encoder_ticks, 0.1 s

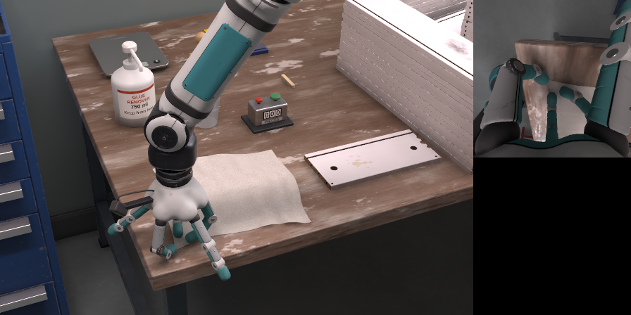R joints -13 64 84 0 32 109, 629 128 5, 0 0 -100, -10 -99 0, 26, tips 0 -21 132, 113 -37 129, 12 17 132, -12 17 133, -113 -37 129. Torso joints 739. Camera 213 875 797, 31 -75 -58, -92 -38 0
1904,2771,3008,2048,2413,3283,26,0,-21,132,113,-37,129,12,17,132,-12,17,133,-113,-37,129,739

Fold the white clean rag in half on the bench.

1904,2778,3003,2048,2409,3283,26,0,-21,132,113,-37,129,12,18,132,-12,16,133,-113,-37,129,739
